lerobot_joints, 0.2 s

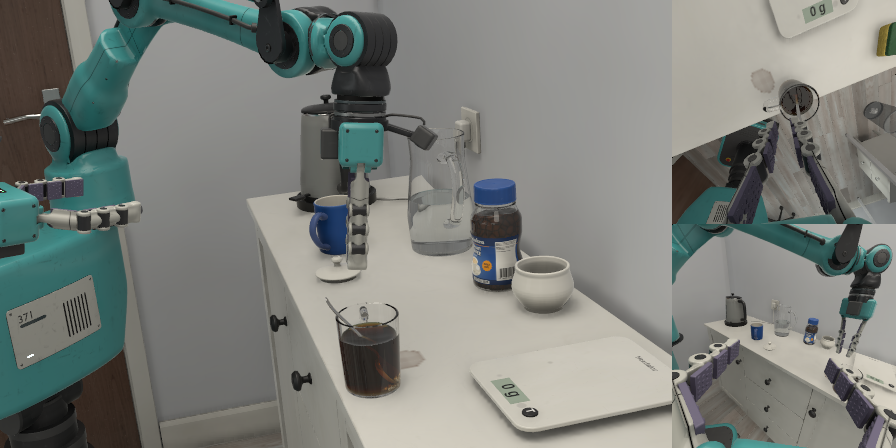R joints 30 29 151 82 109 94, 457 -146 1064, 18 97 -13, 97 -20 -12, 116. L joints -11 51 103 8 91 46, 703 15 968, -5 -13 -99, 58 -81 8, 20. Torso joints 131. Camera 1246 -822 1307, -54 79 -29, 84 54 -9
{"right_j1.pos": 29.8, "right_j2.pos": 29.4, "right_j3.pos": 150.8, "right_j4.pos": 82.1, "right_j5.pos": 108.9, "right_j6.pos": 94.3, "right_grip.pos": 100, "left_j1.pos": -10.7, "left_j2.pos": 50.9, "left_j3.pos": 103.4, "left_j4.pos": 8.0, "left_j5.pos": 90.9, "left_j6.pos": 46.4, "left_grip.pos": 17, "t1.pos": 130.6}

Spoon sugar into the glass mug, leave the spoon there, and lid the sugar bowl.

{"right_j1.pos": 29.8, "right_j2.pos": 29.3, "right_j3.pos": 150.8, "right_j4.pos": 82.0, "right_j5.pos": 108.9, "right_j6.pos": 94.3, "right_grip.pos": 100, "left_j1.pos": -10.5, "left_j2.pos": 40.5, "left_j3.pos": 112.6, "left_j4.pos": 0.5, "left_j5.pos": 88.3, "left_j6.pos": 53.0, "left_grip.pos": 24, "t1.pos": 130.5}
